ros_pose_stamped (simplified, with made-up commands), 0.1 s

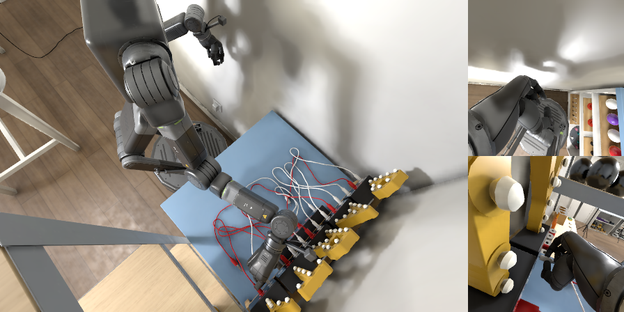R 163 -751 101, -4 -45 -89, -86 -43 26, 0, tips 15 37 105, 18 57 108, 6 45 63, -10 43 56, -22 42 51. L 260 116 110, 3 -64 -77, -54 -66 53, 8, tips 18 -31 106, 18 -63 108, 7 -44 74, -10 -41 66, -21 -39 60. Base. Camera 77 -608 940, 13 33 -94, 96 -29 3
right_pose: {position: {x: 0.1632, y: -0.7509, z: 0.1007}, orientation: {x: 0.841, y: -0.489, z: 0.100, w: 0.211}}
right_gripper: {position: 0.0000}
right_thumb: {thumb_x: 0.0146, thumb_y: 0.0373, thumb_z: 0.1050}
right_index: {index_x: 0.0184, index_y: 0.0568, index_z: 0.1080}
right_middle: {middle_x: 0.0064, middle_y: 0.0447, middle_z: 0.0626}
right_ring: {ring_x: -0.0098, ring_y: 0.0430, ring_z: 0.0558}
right_little: {little_x: -0.0223, little_y: 0.0419, little_z: 0.0506}
left_pose: {position: {x: 0.2602, y: 0.1159, z: 0.1098}, orientation: {x: 0.904, y: -0.260, z: 0.109, w: 0.323}}
left_gripper: {position: 0.0077}
left_thumb: {thumb_x: 0.0175, thumb_y: -0.0307, thumb_z: 0.1063}
left_index: {index_x: 0.0182, index_y: -0.0630, index_z: 0.1082}
left_middle: {middle_x: 0.0065, middle_y: -0.0437, middle_z: 0.0737}
left_ring: {ring_x: -0.0098, ring_y: -0.0406, ring_z: 0.0659}
left_little: {little_x: -0.0213, little_y: -0.0388, little_z: 0.0595}
base: {forward: 0.0000, left: 0.0000, turn_left: 0.000}

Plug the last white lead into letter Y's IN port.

right_pose: {position: {x: 0.1662, y: -0.7569, z: 0.1033}, orientation: {x: 0.841, y: -0.487, z: 0.102, w: 0.212}}
right_thumb: {thumb_x: 0.0220, thumb_y: 0.0646, thumb_z: 0.0834}
right_index: {index_x: 0.0255, index_y: 0.0291, index_z: 0.0841}
right_middle: {middle_x: 0.0064, middle_y: 0.0440, middle_z: 0.0633}
right_ring: {ring_x: -0.0099, ring_y: 0.0432, ring_z: 0.0557}
right_little: {little_x: -0.0212, little_y: 0.0414, little_z: 0.0510}
left_pose: {position: {x: 0.2603, y: 0.1153, z: 0.1099}, orientation: {x: 0.904, y: -0.260, z: 0.109, w: 0.322}}
left_gripper: {position: 0.0078}
left_thumb: {thumb_x: 0.0180, thumb_y: -0.0307, thumb_z: 0.1061}
left_index: {index_x: 0.0182, index_y: -0.0637, index_z: 0.1082}
left_middle: {middle_x: 0.0065, middle_y: -0.0430, middle_z: 0.0737}
left_ring: {ring_x: -0.0099, ring_y: -0.0403, ring_z: 0.0652}
left_little: {little_x: -0.0211, little_y: -0.0388, little_z: 0.0597}
base: {forward: 0.0000, left: -0.0001, turn_left: 0.000}
